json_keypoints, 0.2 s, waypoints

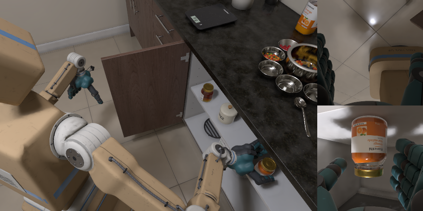R 408 -791 616, 37 -81 -45, 91 42 0, 92, tips 0 -61 180, 43 57 184, 14 57 184, -14 57 184, -43 57 184. L 504 241 494, -12 0 -99, 0 -100 0, 156, tips 0 97 180, 43 -93 183, 14 -93 183, -14 -93 183, -43 -93 183. Camera -110 -536 1543, 55 26 -80, 40 -92 -2
{"right": {"points": [363.0, -693.7, 669.8, 356.8, -814.7, 616.3, 458.6, -767.9, 615.9], "thumb": [0.0, -60.6, 180.5], "index": [42.7, 57.1, 183.6], "middle": [14.2, 57.2, 183.6], "ring": [-14.2, 57.1, 183.6], "little": [-42.7, 57.1, 183.6]}, "left": {"points": [517.9, 241.3, 612.8, 503.5, 153.1, 493.7, 503.6, 329.5, 493.6], "thumb": [0.0, 96.6, 180.2], "index": [42.7, -93.4, 183.4], "middle": [14.2, -93.4, 183.4], "ring": [-14.2, -93.4, 183.4], "little": [-42.7, -93.4, 183.4]}}

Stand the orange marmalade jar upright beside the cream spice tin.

{"right": {"points": [362.9, -693.7, 669.9, 354.7, -815.6, 616.6, 460.2, -767.1, 616.1], "thumb": [0.0, -62.6, 180.5], "index": [42.7, 58.9, 183.2], "middle": [14.2, 59.2, 183.9], "ring": [-14.2, 58.9, 183.2], "little": [-42.7, 58.9, 183.2]}, "left": {"points": [517.8, 241.5, 612.8, 503.4, 153.2, 493.7, 503.5, 329.6, 493.6]}}
